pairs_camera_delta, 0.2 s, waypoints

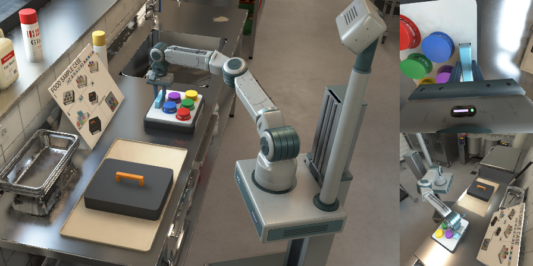R -179 -160 2153, -5 81 59, -98 -16 13, 24. Base. Camera 1217, 4 -81 -58

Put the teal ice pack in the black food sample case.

position x=+0 y=+5 z=+4 grip=-24 | base forward=+0 left=+0 turn_left=+0.0
